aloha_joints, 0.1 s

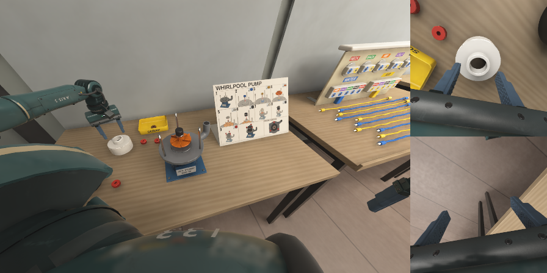R joints -27 133 25 119 -60 65 -138, 383 -279 206, 0 0 -100, 0 100 0, 110. L joints 75 94 -83 78 -88 82 -128, 328 644 102, 0 1 -100, -93 37 1, 64. Torso joints 331. Base. Head 29 41. Camera 103 40 507, 66 36 -66, 48 -88 0
[1.314, 1.639, -1.455, 1.358, -1.533, 1.438, -2.230, 0.58, -0.479, 2.313, 0.437, 2.081, -1.047, 1.142, -2.407, 1.00, 0.331, 0.000, 0.000, 0.000, 0.498, 0.720]

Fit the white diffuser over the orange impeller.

[1.283, 1.625, -1.481, 1.347, -1.519, 1.384, -2.232, 0.58, -0.480, 2.313, 0.437, 2.081, -1.047, 1.142, -2.407, 1.00, 0.331, 0.000, 0.000, 0.000, 0.498, 0.720]
